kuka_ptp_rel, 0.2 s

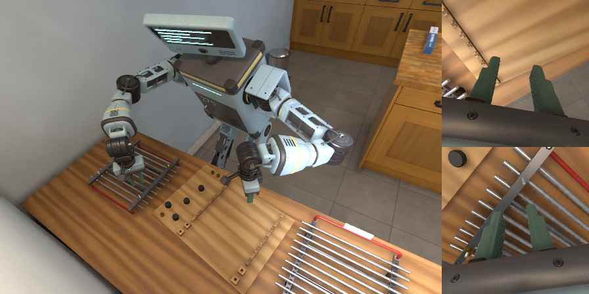R joints 122 3 -108 56 -74 80 -7, 601 -22 944, -1 0 -100, 85 -52 -1, 28. L joints 86 78 -52 120 90 -101 0, 396 398 985, -1 0 -100, -66 -75 1, 38. Torso joints 428. Base. Camera 809 694 1754, -50 -49 -71, -65 76 -8

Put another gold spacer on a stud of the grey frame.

R: PTP_REL {A1 -1.26, A2 -3.47, A3 0.41, A4 -9.01, A5 0.51, A6 1.30, A7 -2.14}
L: PTP_REL {A1 0.02, A2 0.02, A3 0.02, A4 0.12, A5 0.03, A6 -0.03, A7 0.10}
